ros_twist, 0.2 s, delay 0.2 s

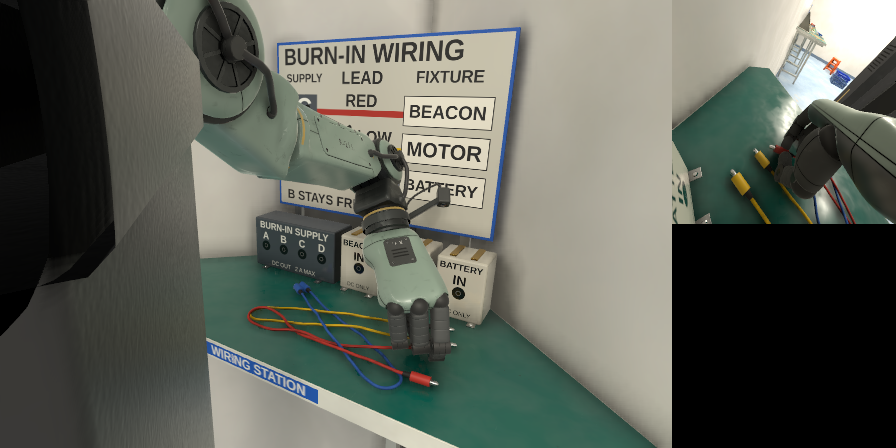R 270 -375 9, -3 -17 -99, -99 14 0, 0, tips 21 44 128, 25 66 130, 8 52 79, -14 49 71. Base. Camera -172 -136 327, 93 -24 -28, -24 -97 2

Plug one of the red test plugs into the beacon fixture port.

twist: {linear: {x: 0.000, y: 0.001, z: 0.037}, angular: {x: 0.00, y: 0.00, z: 0.00}}
gripper: {position: 0.000}
thumb: {thumb_x: 0.000, thumb_y: 0.009, thumb_z: -0.004}
index: {index_x: 0.000, index_y: 0.000, index_z: 0.000}
middle: {middle_x: 0.000, middle_y: 0.003, middle_z: -0.005}
ring: {ring_x: 0.000, ring_y: 0.000, ring_z: 0.000}
cmd_vel: {linear: {x: 0.000, y: 0.000}, angular: {z: 0.00}}
